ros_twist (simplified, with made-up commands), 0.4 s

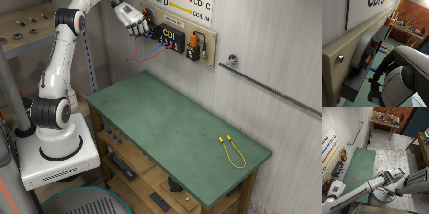R 597 437 284, 27 2 -96, 30 -95 6, 0, tips 25 53 155, 27 78 157, 9 64 89, -14 61 80, -31 59 73. Base. Camera 67 -999 1049, 31 71 -63, 91 -41 -2

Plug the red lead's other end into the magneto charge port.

twist: {linear: {x: 0.017, y: 0.004, z: 0.000}, angular: {x: 0.00, y: 0.00, z: 0.00}}
gripper: {position: 0.000}
thumb: {thumb_x: 0.000, thumb_y: 0.000, thumb_z: 0.000}
index: {index_x: 0.000, index_y: 0.000, index_z: 0.000}
middle: {middle_x: 0.000, middle_y: 0.000, middle_z: 0.000}
ring: {ring_x: 0.000, ring_y: 0.000, ring_z: 0.000}
little: {little_x: 0.000, little_y: 0.000, little_z: 0.000}
cmd_vel: {linear: {x: 0.000, y: 0.000}, angular: {z: 0.000}}
